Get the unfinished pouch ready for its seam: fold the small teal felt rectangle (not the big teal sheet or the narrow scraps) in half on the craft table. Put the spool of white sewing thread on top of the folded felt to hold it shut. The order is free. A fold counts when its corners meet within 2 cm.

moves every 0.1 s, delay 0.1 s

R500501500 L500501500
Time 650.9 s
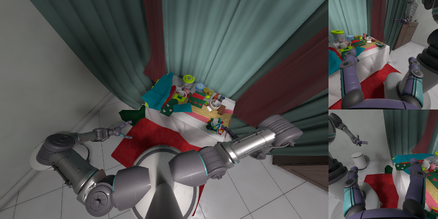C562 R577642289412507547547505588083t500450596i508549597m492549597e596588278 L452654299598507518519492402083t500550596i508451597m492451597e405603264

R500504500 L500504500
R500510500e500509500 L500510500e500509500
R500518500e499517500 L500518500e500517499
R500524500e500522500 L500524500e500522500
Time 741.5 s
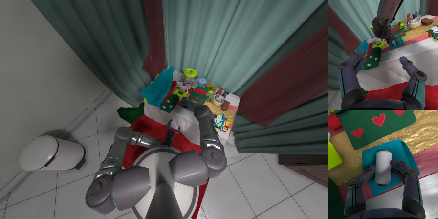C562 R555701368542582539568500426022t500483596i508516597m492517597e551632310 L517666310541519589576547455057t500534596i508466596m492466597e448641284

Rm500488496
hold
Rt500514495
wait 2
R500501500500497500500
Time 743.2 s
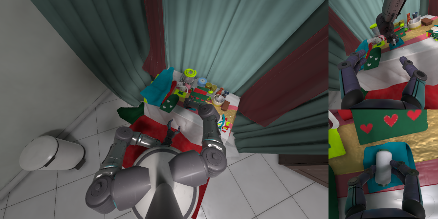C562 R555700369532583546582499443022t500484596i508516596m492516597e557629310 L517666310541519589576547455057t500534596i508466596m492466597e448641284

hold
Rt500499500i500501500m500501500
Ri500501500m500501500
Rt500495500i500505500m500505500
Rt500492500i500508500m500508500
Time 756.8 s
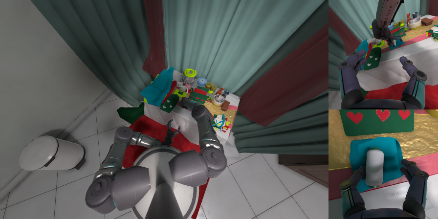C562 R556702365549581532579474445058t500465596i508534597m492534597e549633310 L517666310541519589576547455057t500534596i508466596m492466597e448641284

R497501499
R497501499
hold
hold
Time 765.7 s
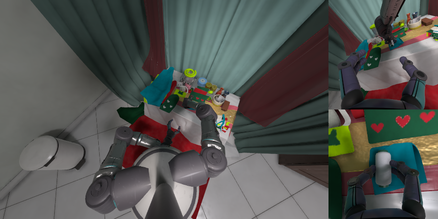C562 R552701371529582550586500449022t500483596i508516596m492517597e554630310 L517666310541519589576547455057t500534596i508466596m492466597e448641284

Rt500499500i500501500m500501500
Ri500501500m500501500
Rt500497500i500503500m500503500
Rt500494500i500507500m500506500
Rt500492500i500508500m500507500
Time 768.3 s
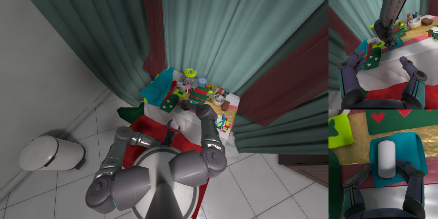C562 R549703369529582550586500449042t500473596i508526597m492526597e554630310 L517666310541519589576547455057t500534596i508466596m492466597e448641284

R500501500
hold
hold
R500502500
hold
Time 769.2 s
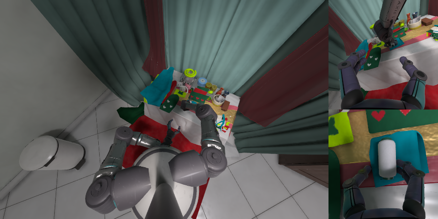C562 R549703368529582550586500449042t500473596i508526597m492526597e554630310 L517666311541519589576547455057t500534596i508466596m492466597e448641284

hold
hold
hold
hold
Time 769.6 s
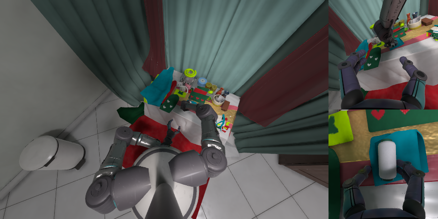C562 R549703368529582550586500449042t500473596i508526597m492526597e554630310 L517666311541519589576547455057t500534596i508466596m492466597e448641284

R500500500
R500498500
R501496500
R502495499
R503493500
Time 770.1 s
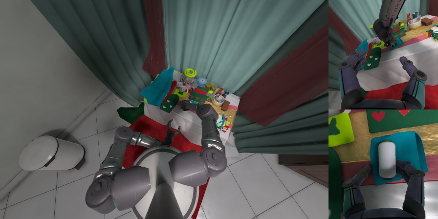C562 R549702368529582550586500449042t500473596i508526597m492526597e555629310 L517666310541519589576547455057t500534596i508466596m492466597e448641284

R503492501
R503495500
hold
hold
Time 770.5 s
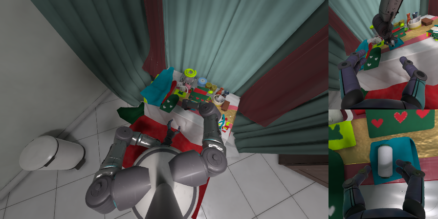C562 R550699368529582550586500449042t500473596i508526597m492526597e557626310 L517666310541519589576547455057t500534596i508466596m492466597e448641284

R499501500
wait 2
R499488499t500497500i500504500m500503500
R498474497499500501500t500493500i500507500m500507500
R498470495498500501500t500491500i500509500m500509500
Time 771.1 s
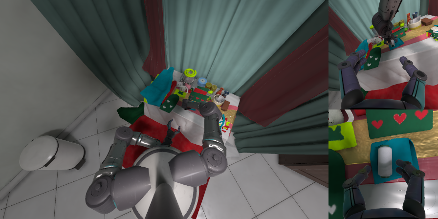C562 R550696367529582550586500449043t500473596i508527597m492527597e558624311 L517666310541519589576547455057t500534596i508466596m492466597e448641284

R497471493
R495471492499500501500
R494472490498500501500m500501500e514483495
R493473488498500501500
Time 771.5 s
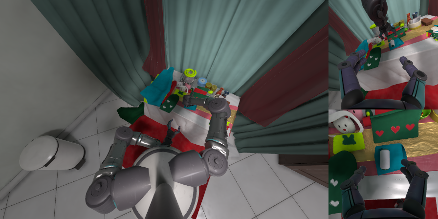C562 R548683365528583548586500449060t500464596i508535597m492535597e565614310 L517666310541519589576547455057t500534596i508466596m492466597e448641284

R494475488498500501500
R496485493
hold
hold
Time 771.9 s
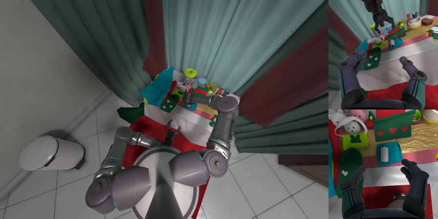C562 R546673360527585546586500449060t500464596i508535597m492535597e569609308 L517666311541519589576547455057t500534596i508466596m492466597e448641284

R500501500
hold
hold
hold
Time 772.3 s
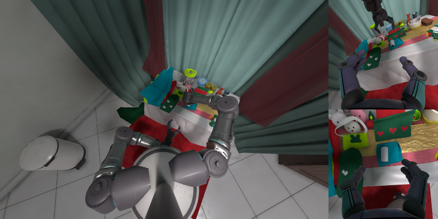C562 R546673360527585546586500449060t500464596i508535597m492535597e569608308 L517666310541519589576547455057t500534596i508466596m492466597e448641284

hold
hold
hold
hold
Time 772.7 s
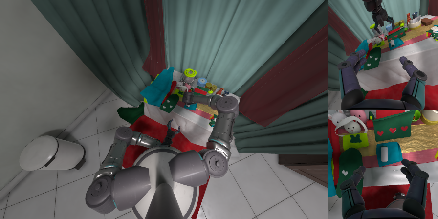C562 R546673360527585546586500449060t500464596i508535597m492535597e569608308 L517666310541519589576547455057t500534596i508466596m492466597e448641284

done
